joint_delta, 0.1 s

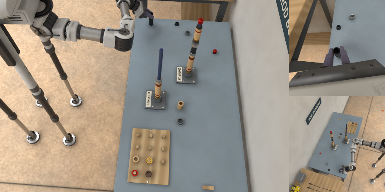R joints 12 83 -102 111 -149 84 97, 724 346 85, 72 14 -68, 19 -98 -1, 21. Torso joints 588. Base. Camera 715 -889 1267, -1 49 -87, 100 3 0

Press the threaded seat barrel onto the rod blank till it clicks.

R509520528517528515486479 B500500500
